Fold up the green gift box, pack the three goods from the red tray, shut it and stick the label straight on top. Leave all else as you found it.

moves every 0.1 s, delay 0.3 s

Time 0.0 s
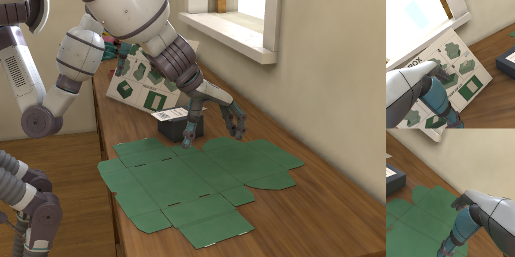C523 R508610491501600500588500547119t521486652i530630654m506630655e422468444 L444600624500600500412500453119t521514652i530370654m506370654e362638593

hold
R499511500
R498528499
R497540498
R497542497501500499500
R497537498
R497530500
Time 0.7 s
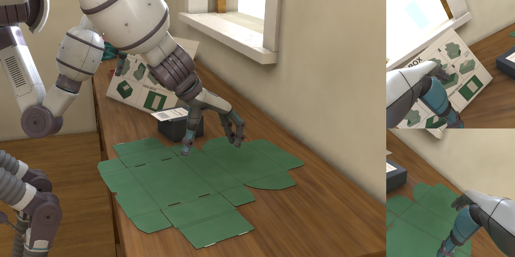C523 R507617491500600500588500547119t521486652i530630654m506630655e423473441 L444600625500600500412500453119t521514652i530370654m506370654e362638593

R498523500
R499517501
R503510494
R506507486500501501500
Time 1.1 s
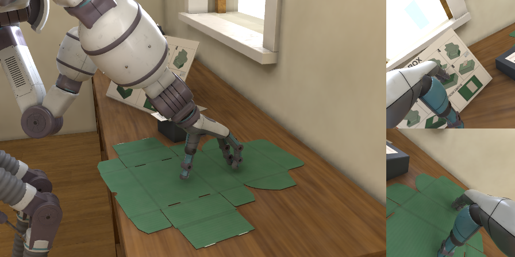C523 R507631490501600501588499547119t521486652i530630654m506630655e424490433 L444600624500600500412500453119t521514652i530370654m506370654e362638593

R510507479
R511507476
R510506475499501501500m497498501
R510506475t497502500m497497502
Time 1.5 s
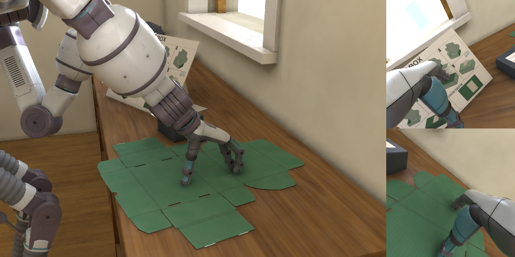C523 R508634488503600501589497546119t523485652i530630654m508632654e423496431 L444600625500600500412500453119t521514652i530370654m506370654e362638593

R510506476499502501500t496502500m497496502
R511506477t495503501
R512506480500503502500m497494502
R513506483500505502500t496503501
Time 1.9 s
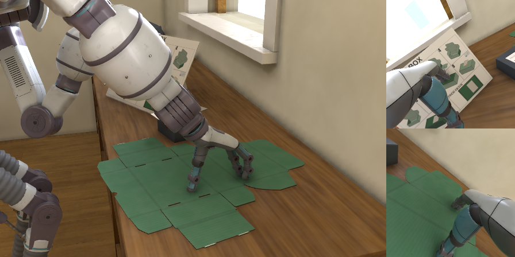C523 R512634479503600501589497546119t524485651i530630654m507634654e423495431 L444600625500600500412500453119t521514652i530370654m506370654e362638593

R513507486499507502500m497494502
R513507488499508502500
R512507490499510502500m497495501
R512507492499512502500
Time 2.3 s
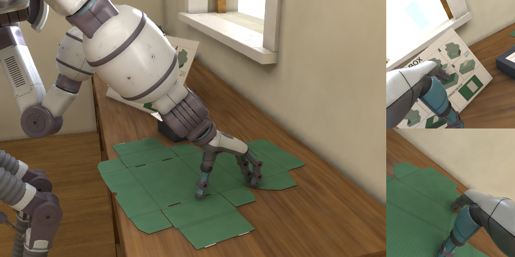C523 R517634472503600502591497542119t521486652i530630654m507631655e424495431 L444600625500600500412500453119t521514652i530370654m506370654e362638593

R509507496499510502500t501503501
hold
R500501498t502503501m498500501
R500491497t503503501
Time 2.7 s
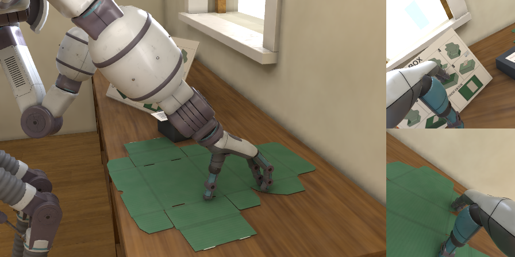C523 R523634469504600501596496529119t519486651i530630654m506628655e426496432 L444600624500600500412500453119t521514652i530370654m506370654e362638593

R499475501m499501500
R495459508t501499500m501502499
R492450513t500498500m502503499
R492449514t500498499
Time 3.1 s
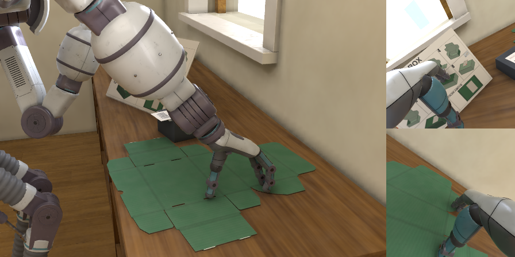C523 R523631469502600500596498527119t521489652i530630654m504627656e427494433 L444600624500600501412500453119t521514652i530370654m506370654e362638593

R495463510
R498484504
R500499500
hold
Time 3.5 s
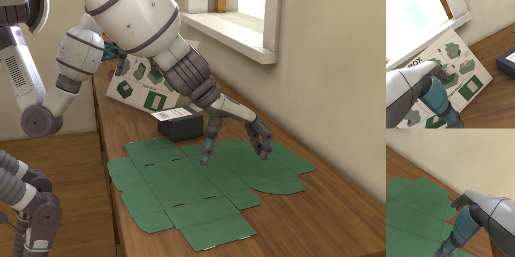C523 R520611474503600500596498527119t521487652i530630654m506630655e424475440 L444600624500600500412500453119t521514652i530370654m506370654e362638593

hold
hold
hold
R500499500
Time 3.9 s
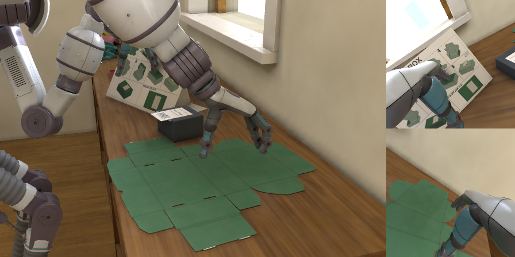C523 R520609474502600500596498527119t521486651i530630654m506630655e423470443 L444600624500600500412500453119t521514652i530370654m506370654e362638593

hold
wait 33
R493518510500497500500t500502501i500498501m500497500
R487535519500495500500
R484545523500493500500e504541479
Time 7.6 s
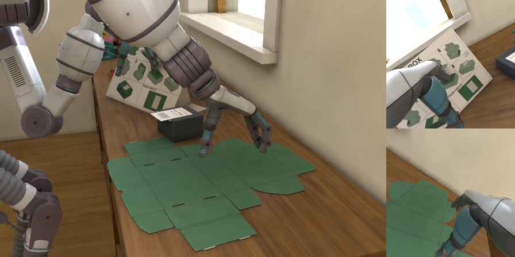C523 R520609474502600500596498527119t521486651i530630654m506630655e423470443 L444600624500600500412500453119t521514652i530370654m506370654e362638593

R485543521500493500500e506542483
R490537514
R496529506
R499521501
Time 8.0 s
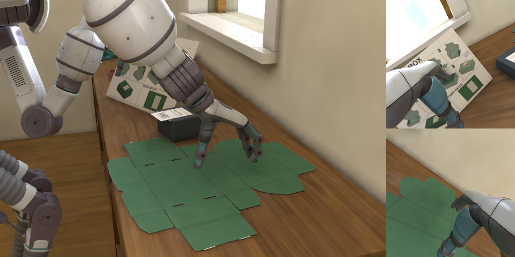C523 R516621481502600500594498533119t521488652i530627654m506628655e424481437 L444600624500600500412500453119t521514652i530370654m506370654e362638593

R499516500
R499511500
hold
R499510499500499502500t501501500
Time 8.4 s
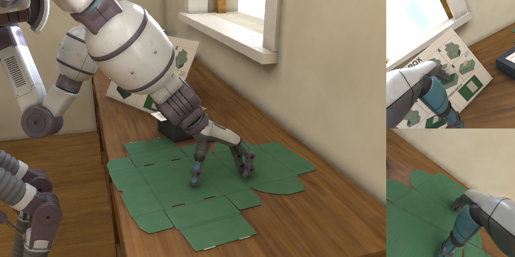C523 R513633484502600500593498536119t521488652i530627654m506627655e426494432 L444600624500600500412500453119t521514652i530370654m506370654e362638593

hold
Rt501502501
R499509500
R499506499501500503500t500503501m501501502
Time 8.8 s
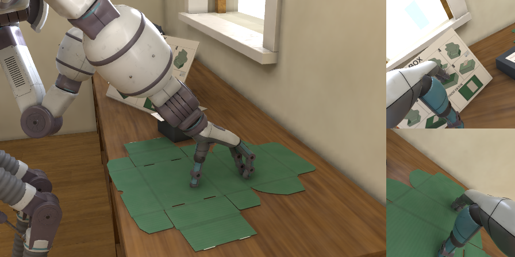C523 R513634484503600500593497536119t521487652i530627654m505627654e425496431 L444600625500600500412500453119t521514652i530370654m506370654e362638593

R499502499
hold
R500503499m500501501
R501503495
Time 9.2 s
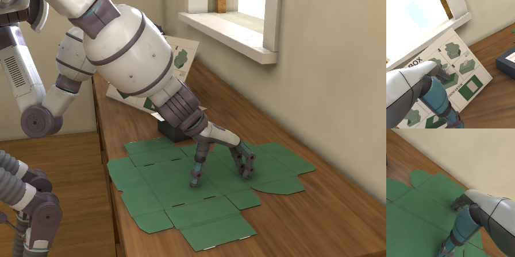C523 R513634484503600500593497536118t521488653i530627654m506627654e425495432 L444600624500600500412500453119t521514652i530370654m506370654e362638593

R503503489t500501500
R505503485
R505503485t500500499m499500500
R503503490t500499499
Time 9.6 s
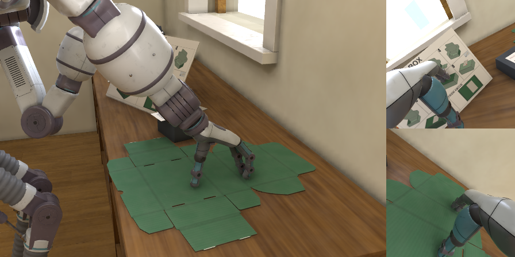C523 R513633484502600501593497537117t522490653i530627654m507627655e425495432 L444600624500600500412500453119t521514652i530370654m506370654e362638593

R501503495500501502500m498498500
Rm498498500
Rt499499501m498497500
R499501498m498497500
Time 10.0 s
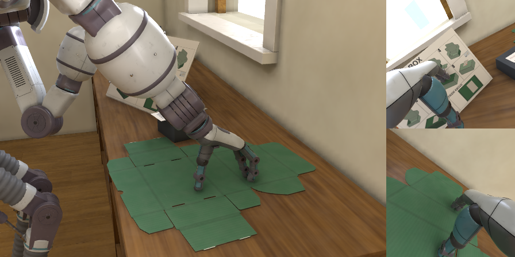C523 R515633479502600501593498537118t522491652i530627654m507630655e425494432 L444600624500600500412500453119t521514652i530370654m506370654e362638593

R499493498m498496500
R499484501
R497483518501500501500m500499500
R495489536503499501500m501501500
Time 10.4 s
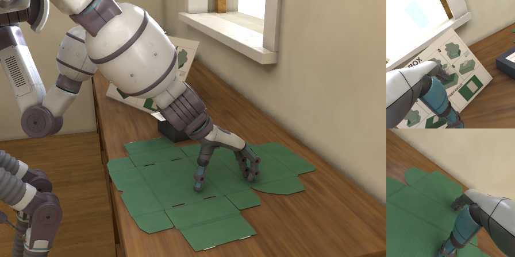C523 R515633479502600502593498537119t521489652i530627654m506629654e425494432 L444600624500600500412500453119t521514652i530370654m506370654e362638593

R494494547504498501500
R494496548504498502500
R494496548504498501500
R494496549504498501500e513506505
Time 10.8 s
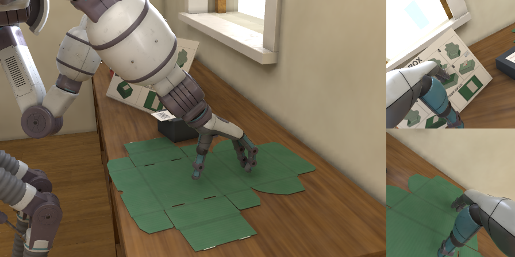C523 R514628486500600503593498537117t521489653i530627654m505626654e426489435 L444600624500600500412500453119t521514652i530370654m506370654e362638593

R493495550504498501500e514507506
R493495549504499501500e513509505
R494495549505499501500e512515502
R494496549505498501500e513519502
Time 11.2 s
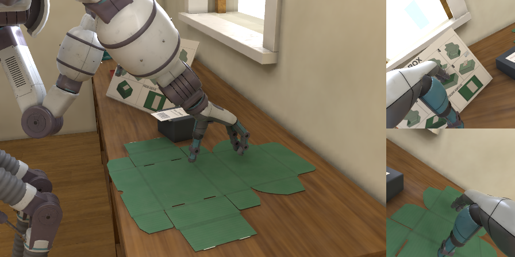C523 R512626505499600508592498539118t521489653i530627654m506627654e431490437 L444600624500600501412500453119t521514652i530370654m506370654e362638593

R491500548e514526501
R488505547e513534498
R489507540e511539497
R490511532e507546495
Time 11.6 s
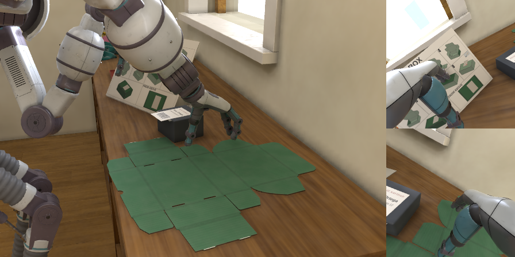C523 R509624529497599514591497541118t521489653i530627654m506627654e438495439 L444600624500600501412500453119t521514652i530370654m506370654e362638593

R493513521e502543493
R496515511
R499514504
R499513502
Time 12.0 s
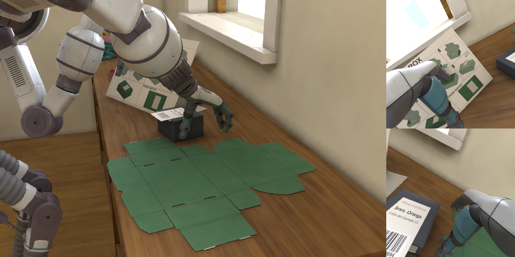C523 R504627546496599515591497542118t521489653i530627654m506627654e443511439 L444600624500600501412500453119t521514652i530370654m506370654e362638593

R501508498
R503503493
R505501488
R505501486
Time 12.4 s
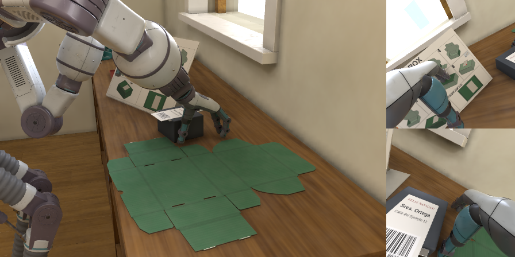C523 R503632549496599515591497542118t521489653i530627654m506627654e444519439 L444600624500600501412500453119t521514652i530370654m506370654e362638593

R506501484e494493497
R507501482e498484501
R508501480e500478503
R508500478
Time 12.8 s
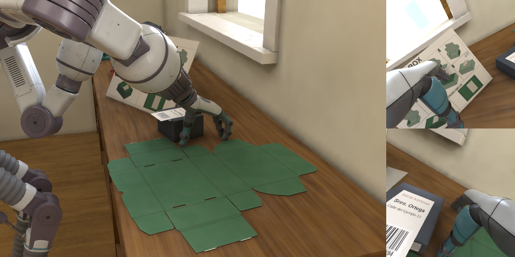C523 R504634545497599516591497542118t522489653i530627654m506627654e441521436 L444600624500600500412500453119t521514652i530370654m506370654e362638593

R509500479m500500501
R510501483500502500500t499500500
R512501485
R512501487500502500500
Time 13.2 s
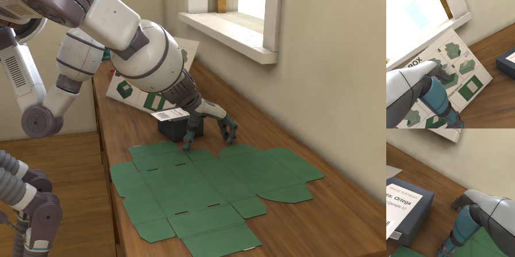C523 R508634537497599516591496542118t522489653i530627654m506627654e440514436 L444600624500600500412500453119t521514652i530370654m506370654e362638593

R513501488500503501500m499500500
R513501488500503501500
R508501492499502500500m499500499
R503500496
